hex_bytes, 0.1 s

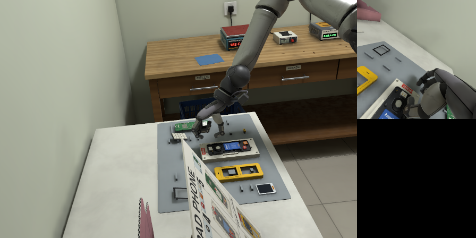R 41 548 818, 0 95 -30, -100 0 -3, 18, tips 14 18 91, 14 61 92, 6 37 62, -8 34 55. Base. Camera 1418, -5 50 87, 100 9 0

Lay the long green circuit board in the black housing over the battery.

7898267DB7967D093A9ED800800800800800800800800800800800800800800800
